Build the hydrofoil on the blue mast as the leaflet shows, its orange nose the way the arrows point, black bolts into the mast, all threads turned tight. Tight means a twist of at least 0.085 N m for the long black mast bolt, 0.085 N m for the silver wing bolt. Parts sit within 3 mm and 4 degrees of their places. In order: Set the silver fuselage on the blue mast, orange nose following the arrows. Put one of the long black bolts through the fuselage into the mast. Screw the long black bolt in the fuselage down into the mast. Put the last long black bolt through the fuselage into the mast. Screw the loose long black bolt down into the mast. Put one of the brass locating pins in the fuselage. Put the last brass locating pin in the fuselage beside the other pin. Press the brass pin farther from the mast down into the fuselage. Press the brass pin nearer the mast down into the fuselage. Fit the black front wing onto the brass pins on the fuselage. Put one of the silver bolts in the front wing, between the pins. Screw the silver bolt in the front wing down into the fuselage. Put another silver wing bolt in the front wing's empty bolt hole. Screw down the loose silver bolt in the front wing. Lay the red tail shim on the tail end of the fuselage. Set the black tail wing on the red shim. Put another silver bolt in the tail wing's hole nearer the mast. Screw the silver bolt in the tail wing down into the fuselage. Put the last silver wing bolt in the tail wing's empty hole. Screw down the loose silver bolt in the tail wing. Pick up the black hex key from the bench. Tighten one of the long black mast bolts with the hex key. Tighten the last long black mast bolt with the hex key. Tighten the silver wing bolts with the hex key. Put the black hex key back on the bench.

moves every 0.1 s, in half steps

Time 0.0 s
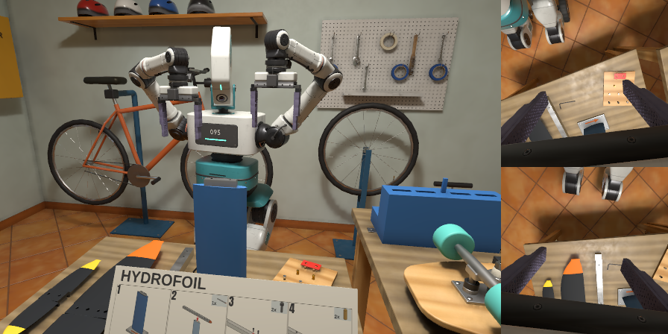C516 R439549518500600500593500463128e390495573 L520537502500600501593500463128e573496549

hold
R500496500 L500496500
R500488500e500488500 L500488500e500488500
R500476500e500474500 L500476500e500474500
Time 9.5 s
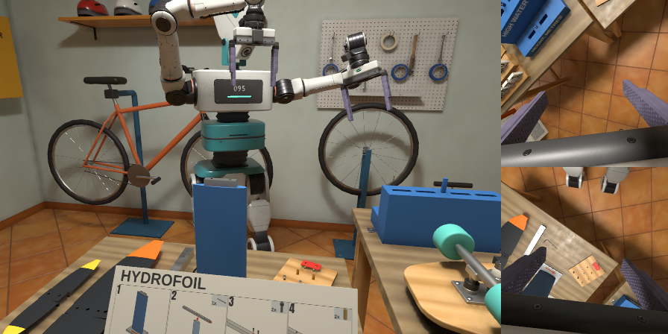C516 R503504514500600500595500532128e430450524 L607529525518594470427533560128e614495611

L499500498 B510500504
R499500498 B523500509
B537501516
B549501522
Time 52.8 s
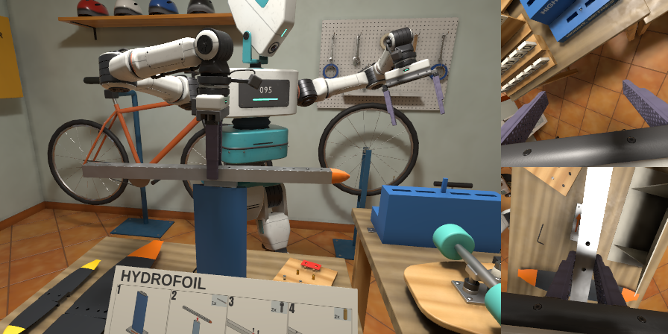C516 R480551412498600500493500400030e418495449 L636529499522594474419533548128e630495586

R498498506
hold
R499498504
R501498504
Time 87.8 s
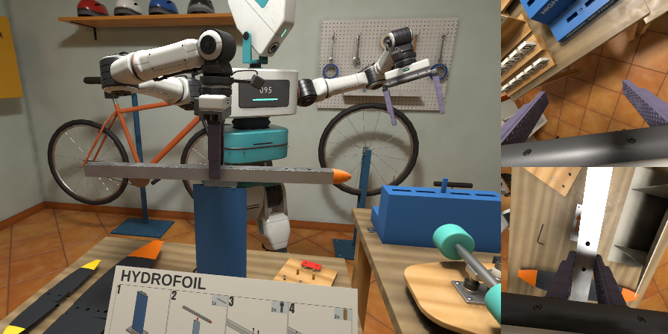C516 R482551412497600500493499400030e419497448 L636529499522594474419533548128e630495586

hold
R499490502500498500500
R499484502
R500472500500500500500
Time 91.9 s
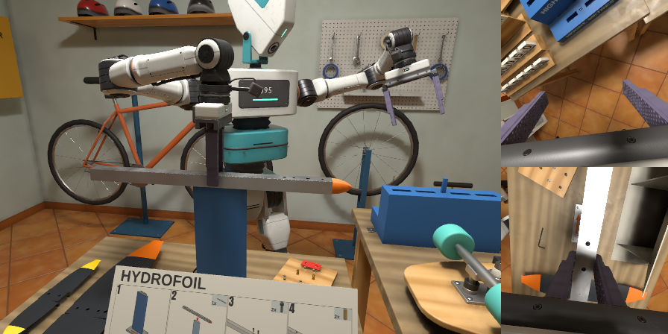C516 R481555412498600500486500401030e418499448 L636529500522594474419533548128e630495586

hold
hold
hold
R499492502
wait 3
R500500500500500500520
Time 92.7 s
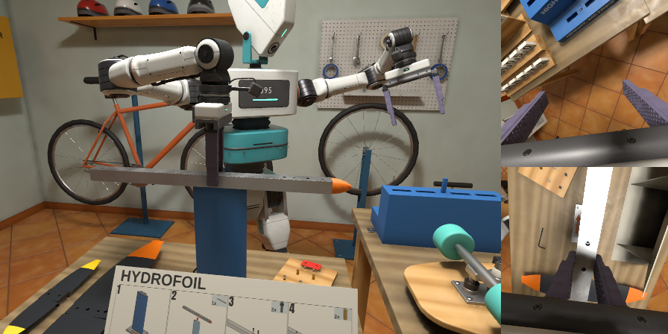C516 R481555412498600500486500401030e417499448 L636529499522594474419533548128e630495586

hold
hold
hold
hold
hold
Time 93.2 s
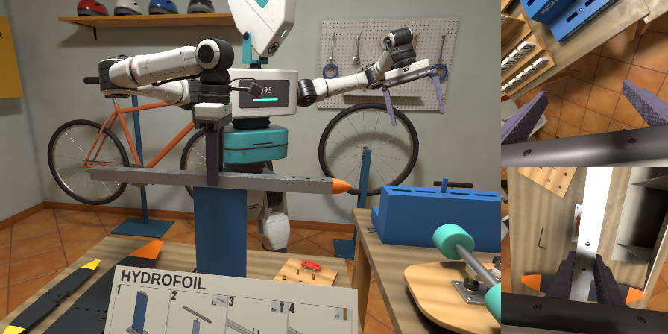C516 R481555412498600500486500401030e418499448 L636529499522594474419533548128e630495586

hold
hold
hold
hold
R499498502
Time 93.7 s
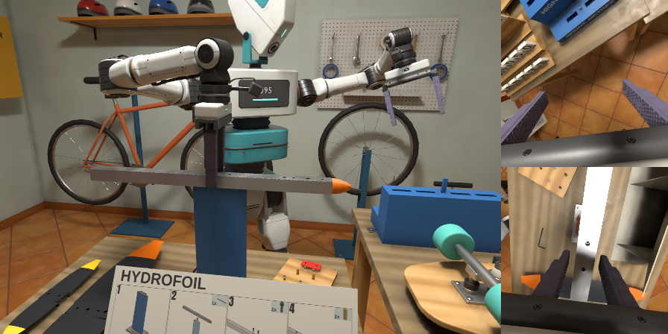C516 R481555412498600500486500401050e417499448 L636529499522594474419533548128e630495586

R499494502501500498500
R499484502501500498476
R500468500
R503454503500498500500
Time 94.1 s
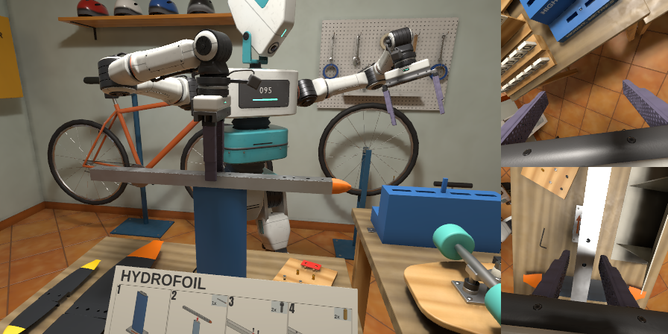C516 R481550412499600501486500401050e417498448 L636529499522594474419533548128e630495586

R510444515500490500500
R520448533498478499500
R540486559497458497500
R555532578495440496500
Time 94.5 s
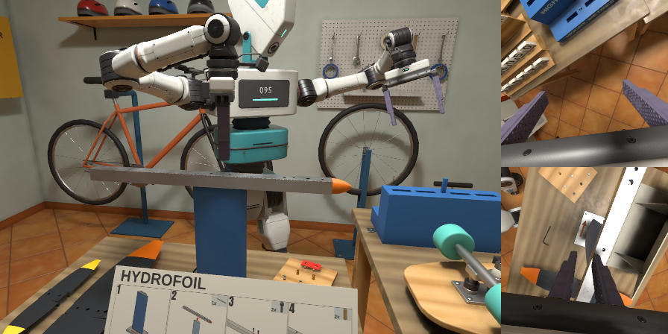C516 R487544422500600498509498400026e419495448 L636529500522594474419533548128e630495586

R560568577497436497500
R556586566496436499500e518524488
R551602548498438499500e525530486
R547610532499442502500e530538483
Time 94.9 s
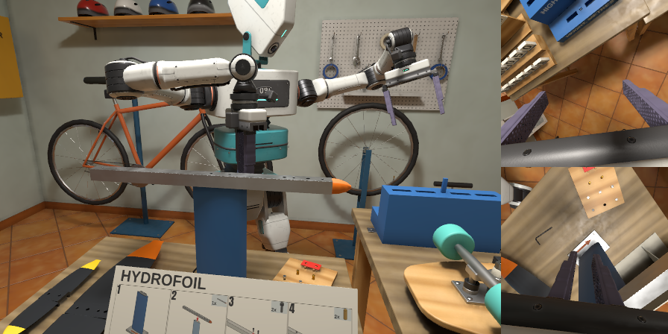C516 R499563434502600496554496416026e422500446 L636529500522594474419533548128e630496586

R543614516501446502500e540542482
R540616505501448502500
R539618501501448502500
R537618500501450502500
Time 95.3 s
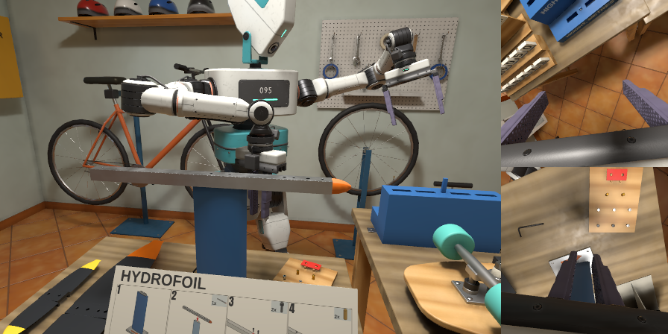C516 R508589436500600498583499444026e432510442 L636529499522594474419533548128e630495586

R539616503502450501500
R540616505502448501500
R538612504502450499500
R537604502501454498500
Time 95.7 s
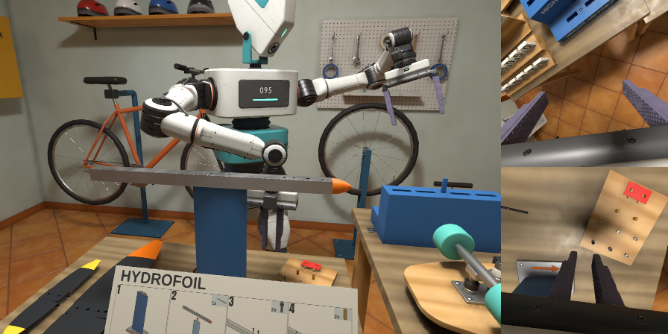C516 R516614437500600500598500478026e443522441 L636529499522594474419533548128e630495586

R529586500501462498500
R523564500500472500500
R515540500500482500500
R507522498500490500500
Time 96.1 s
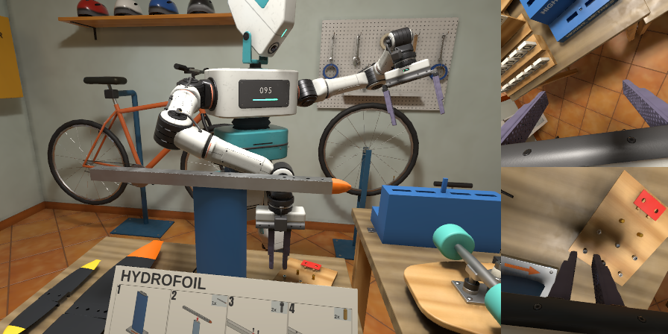C516 R521626437500600501600500497026e451530443 L636529499522594474419533548128e630495586

R502508499
hold
hold
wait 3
R501500498
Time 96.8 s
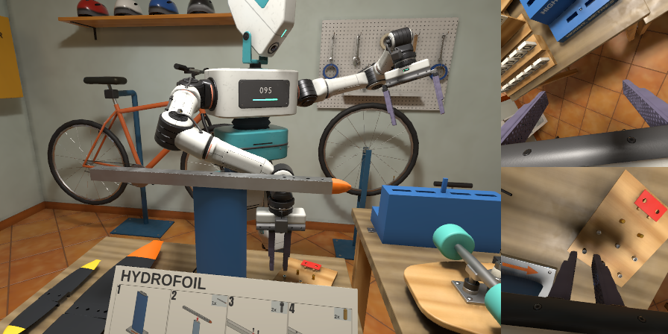C516 R521627437500600501600500498026e452531443 L636529499522594474419533548128e630495586

hold
hold
R500504500
R498516499
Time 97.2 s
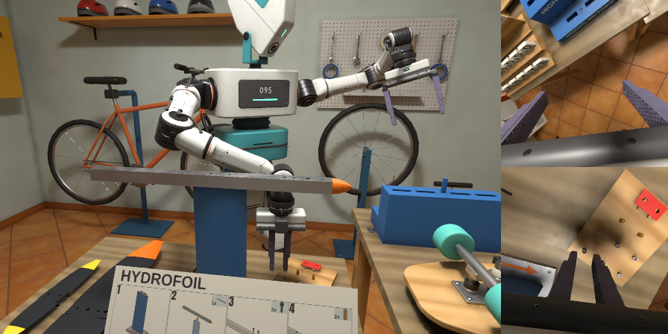C516 R521627437500600501600500498026e452531443 L636529500522594474419533548128e630495586

R499530498
R501542498498500499500
R500546500
R500540500e507514506
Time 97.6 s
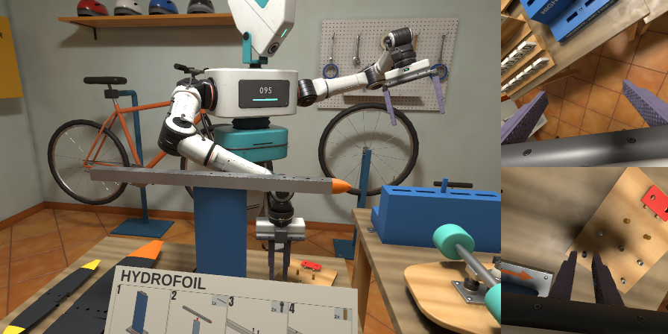C516 R521635436500600500600500498026e454535444 L636529499522594474419533548128e630495586

R501532498e509510505
R501520498
R500512500
R500506500
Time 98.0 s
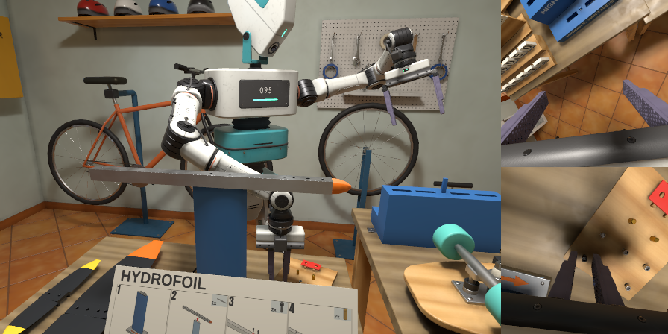C516 R521640436500600500600500498026e455537445 L636529499522594474419533548128e630495586

hold
hold
R499500502501500498474
hold
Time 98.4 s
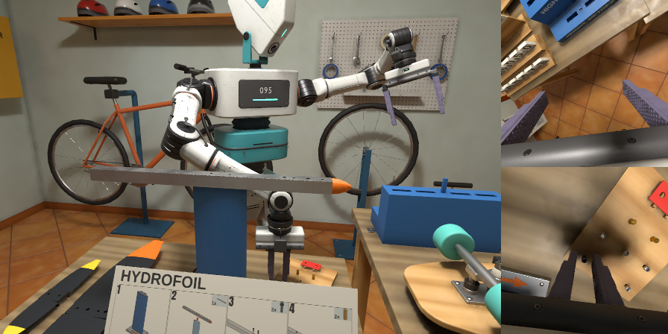C516 R521640436501600500600499498026e455537445 L636529499522594474419533548128e630495586

R498500499500500500500
hold
hold
hold
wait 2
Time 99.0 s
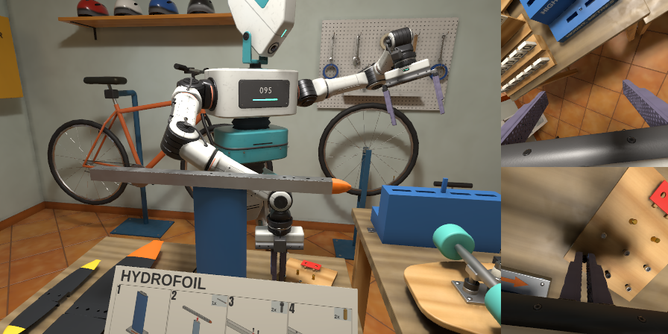C516 R521640436500600500600500498008e455537445 L636529499522594474419533548128e630495586

R502488501
R500474500
R498462499
R498450499
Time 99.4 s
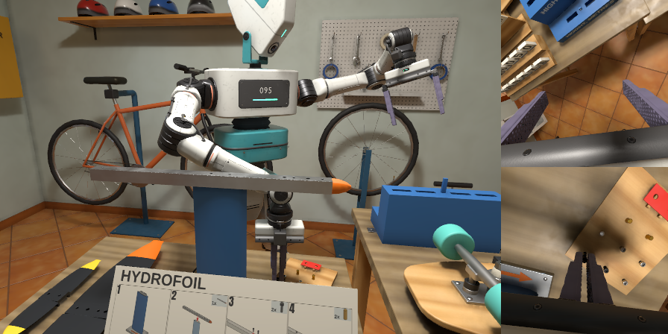C516 R521634436501600500600499498008e453534444 L636529499522594474419533548128e630495586

R496428499500496500500
R490408499498492499500
R482396499496484501500
R474390497495478503500
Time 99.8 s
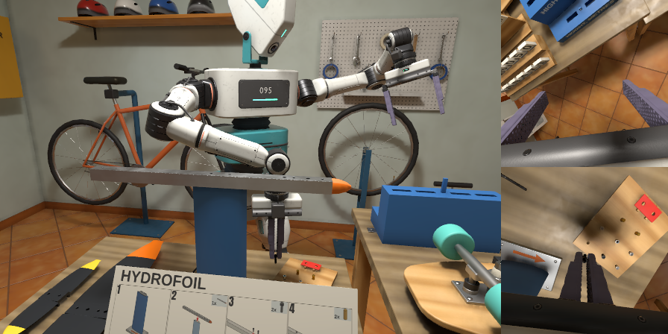C516 R518614436501600497600499507008e447524442 L636529499522594474419533548128e630495586

R469386493495476503500
R467386491496474501500
R466388488498472501500
R465388484499472504500e463440506
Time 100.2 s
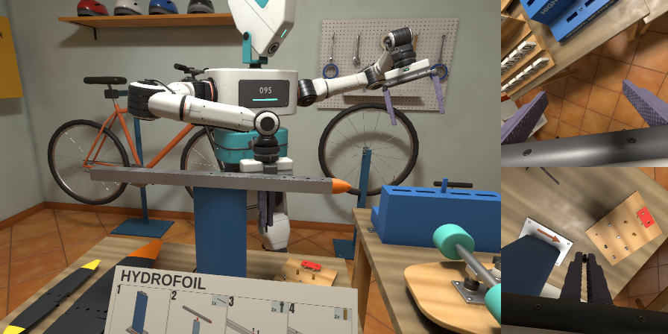C516 R510589434502600494596500527008e436512441 L636529499522594474419533548128e630495586

R468388481499474502500
R469388479501476502500
R468390474503476503500
R469390471503476503500
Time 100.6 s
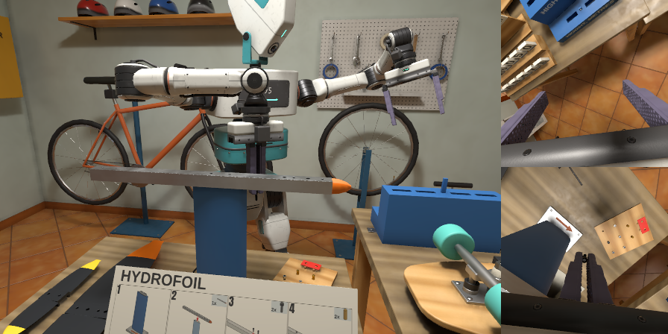C516 R503564429502600495590501544008e429501444 L636529500522594474419533548128e630496586

R469392469504476501500
R467394464504474501500
R463406454504474501500
R463424446504474501500e500472506
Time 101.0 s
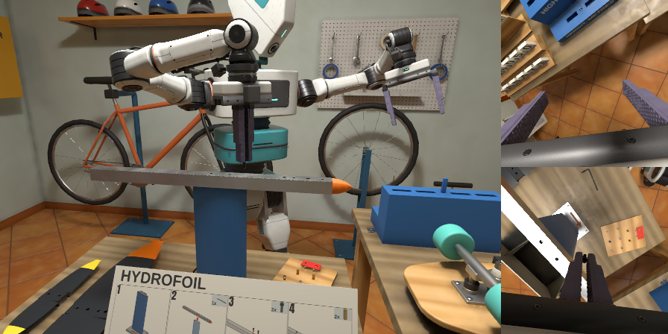C516 R496542420502600499580499561008e426494446 L636529500522594474419533548128e630496586

R466456443503478503500e505480504
R471484446501484504500
R480500461499490504500
R489504478499494502500
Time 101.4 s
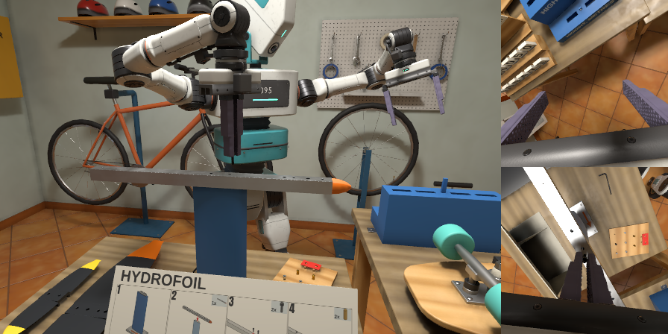C516 R491539410500600501572499569008e428492446 L636529499522594474419533548128e630495586

R496502491
hold
hold
hold
R499504504498492499500
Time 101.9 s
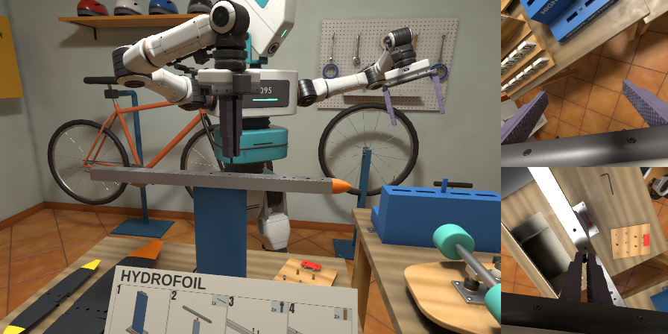C516 R490539409500600500572500569008e428492446 L636529499522594474419533548128e630495586

R496510505498484499500
R494518507500480500500
R494522507502482501500
R497520503
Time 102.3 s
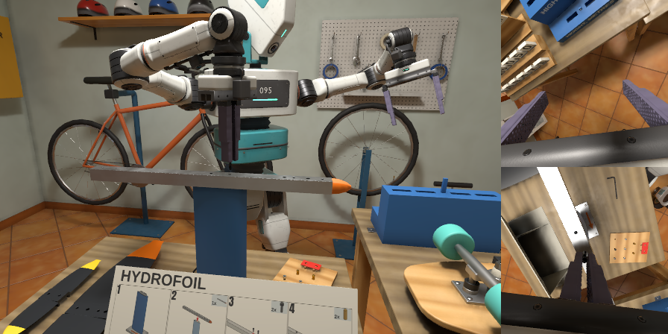C516 R489542411500600500562500578008e426494446 L636529499522594474419533548128e630495586

R499512502500496500500
R500504500
hold
hold
R500502500
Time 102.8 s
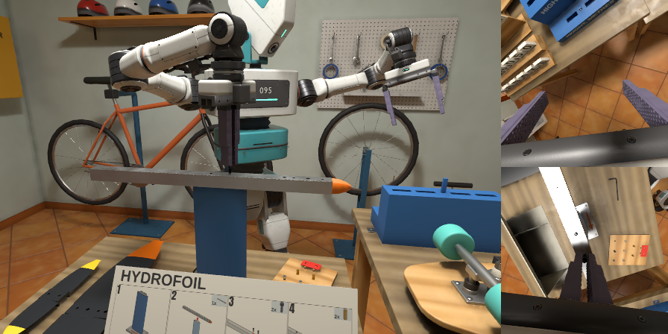C516 R489544411500600500561500579008e425495446 L636529499522594474419533548128e630495586

R498506499500502500500
R498510499
R500510500
R500510500
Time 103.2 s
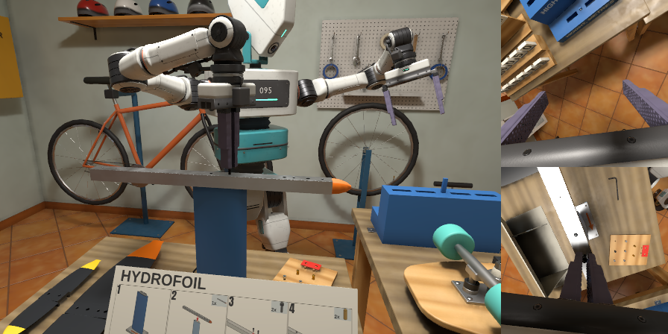C516 R489545411500600500562500579008e425495446 L636529499522594474419533548128e630495586

R500510500
R500510500
R500510500
R500510500
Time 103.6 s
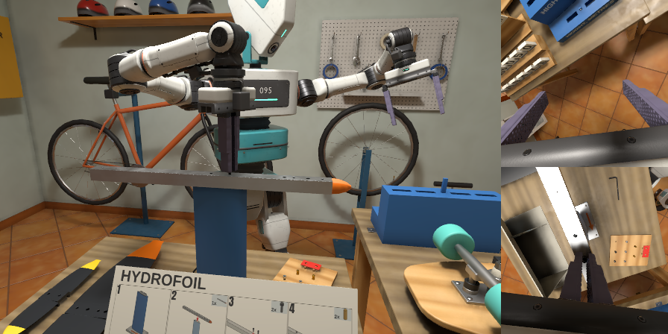C516 R489548411500600500562500579008e424496446 L636529499522594474419533548128e630495586

R500510500
R498508499502500501500
R500500500500500500500
hold
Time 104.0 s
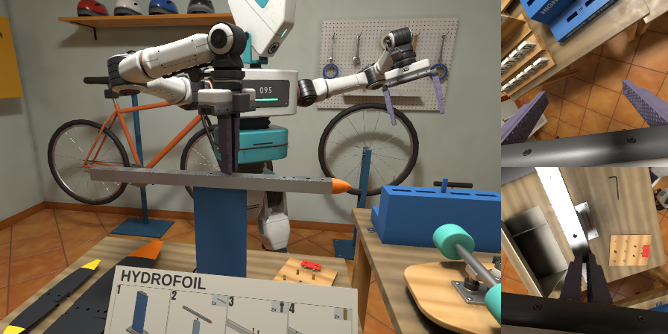C516 R489548411500600500562500579008e424497446 L636529500522594474419533548128e630495586

hold
hold
hold
hold
R498500499502550501500
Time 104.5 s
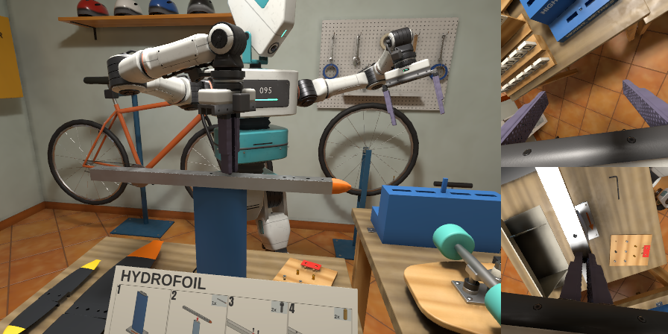C516 R489548411501600500565500576008e424497446 L636529500522594474419533548128e630495586

R498500499502600501500
R498500499502618501500
R498500499500618500500
R498500499499620502500e501486502
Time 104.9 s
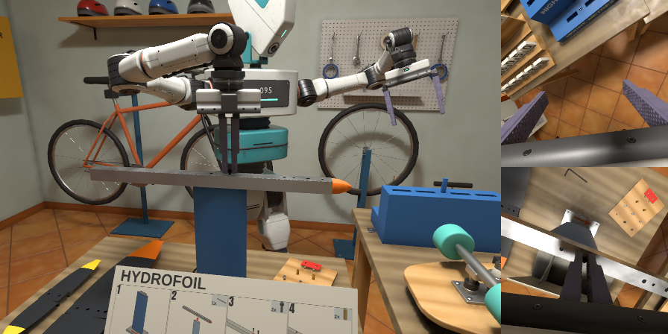C516 R489548411501600500600499499008e424496446 L636529500522594474419533548128e630495586

R498500499499620502500
R498500499500620500500
R498500499500620500500
R498500499502620501500
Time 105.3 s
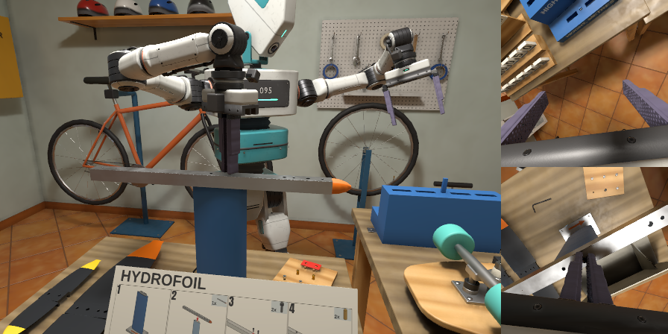C516 R489548411500600500562500421008e424495446 L636529499522594474419533548128e630495586

R498500499502618501500e499492502
R498500499499618502500
R498500499499620502500
R498500501499620502500
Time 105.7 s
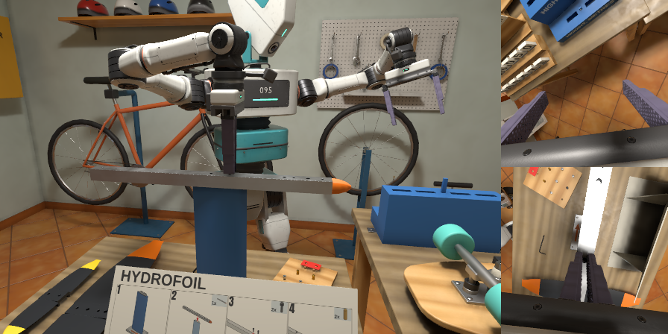C516 R489548411500600500477500403008e424493446 L636529499522594474419533548128e630495586

R498500501500620500500e499488504
R498500501500620500500
R498500501502620501500
R498500501502618501500
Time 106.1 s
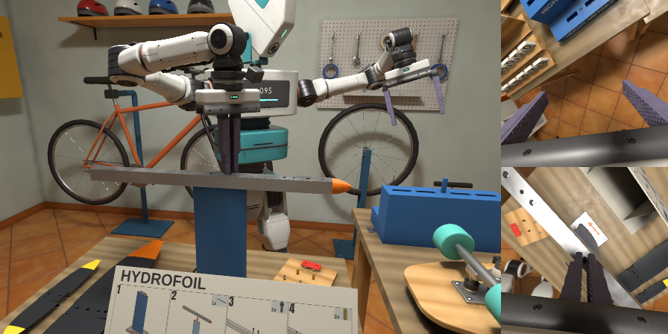C516 R489548411501600500410501457008e424491447 L636529499522594474419533548128e630496586

R498500501501618502500e501488502
R498500501501620502500
R498500501501620502500
R498500501499620502500
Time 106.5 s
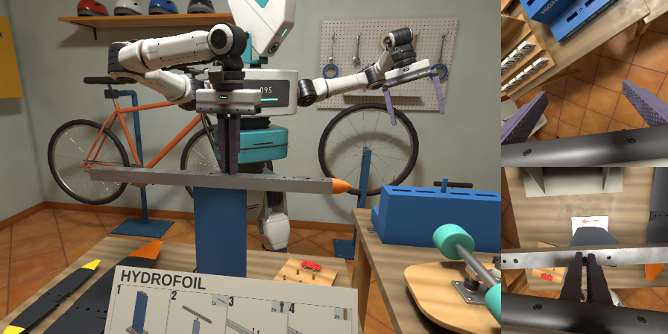C516 R489548411500600500410500543008e424490448 L636529499522594474419533548128e630495586

R498500501499620502500e501486504
R498500501502620501500
R498500501502620501510
R498500501502618501508
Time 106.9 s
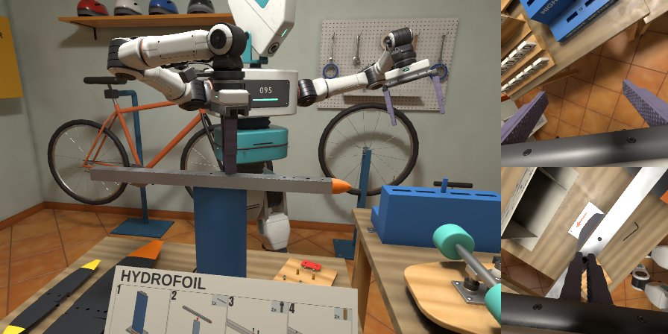C516 R489548411501600500478500597008e424488448 L636529500522594474419533548128e630495586

R498500501501602502500
R500500500500520500500
R502500501500432500500e502502499
R500500500500390500500
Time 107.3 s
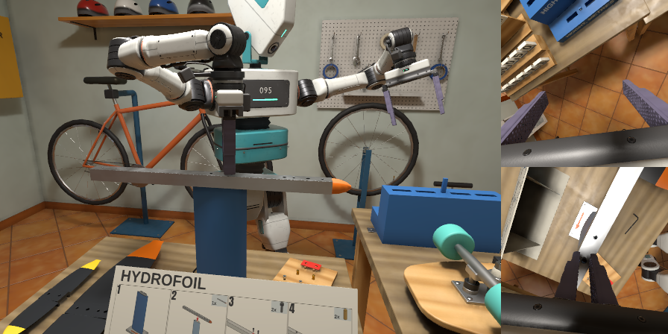C516 R489548411500600501473500596016e424487448 L636529499522594474419533548128e630495586

R500500500500380500500
R500500500500380500500
R500500500500380500500e501504498
R500500500498380499500
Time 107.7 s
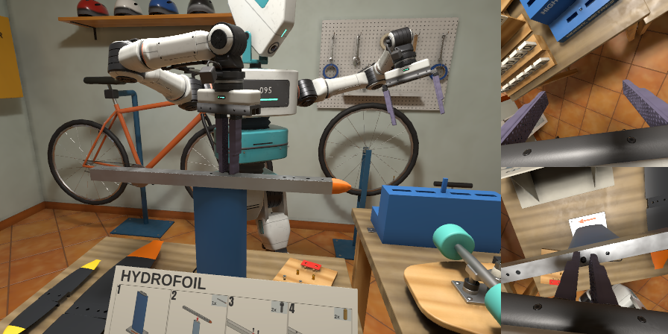C516 R489548411500600501408500539016e424489448 L636529499522594474419533548128e630495586

R502500501499380498500
R500500500500380500500
R499500498500382500500
R500500500500382500500e500504500
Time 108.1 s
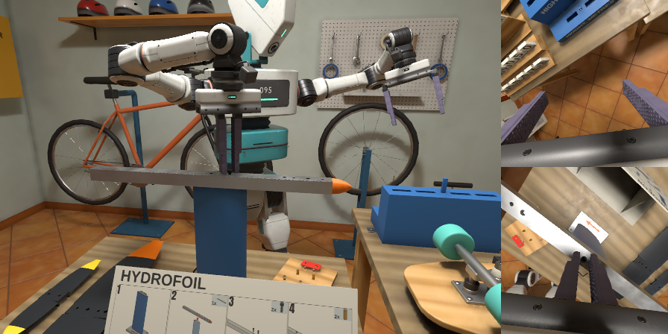C516 R489548411500600500412500453016e424491447 L636529499522594474419533548128e630495586

R500502500500380500500
R502500501500380500500
R500500500501380498500
R500500500501380498500
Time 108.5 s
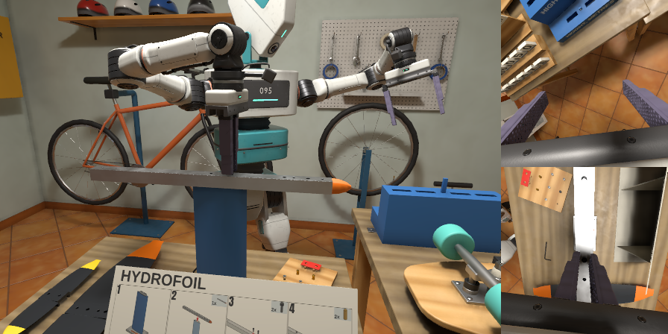C516 R489548411501600500482500402016e424493447 L636529499522594474419533548128e630496586

R500500500500380500500e500500500
R500500500500380500500
R500500500500382500500
R500500500500382500500
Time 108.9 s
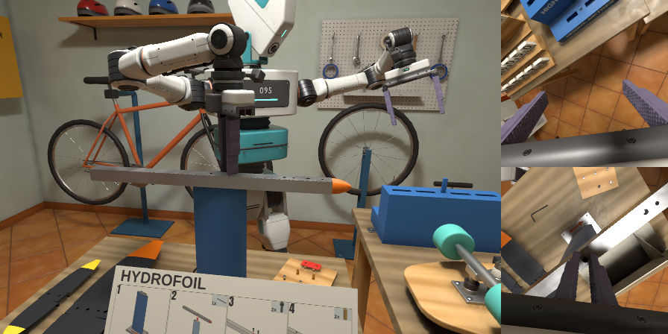C516 R489548411500600501565500424016e424494446 L636529499522594474419533548128e630495586

R500500500500380500500
R500500500500380500500
R500500500500380500500e500500500
R500500500500380500500
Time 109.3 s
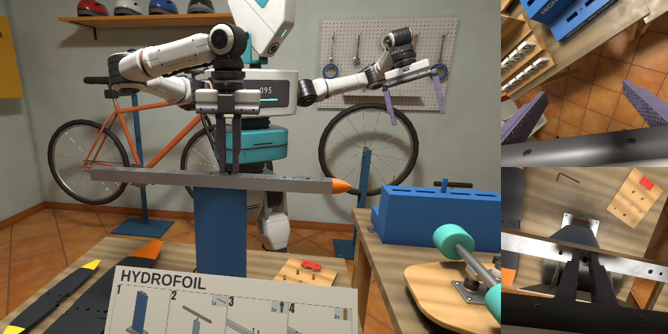C516 R489548411500600500600500504016e424496446 L636529499522594474419533548128e630495586

R500500500500380500484
R500500500501382498500
R500500500501390498500
R500500500500430500500
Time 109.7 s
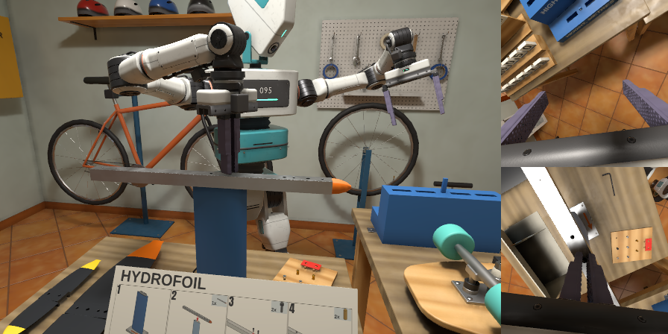C516 R489548411501600501565499576008e424497446 L636529500522594474419533548128e630495586

hold
R498500499500496500500
hold
hold
hold
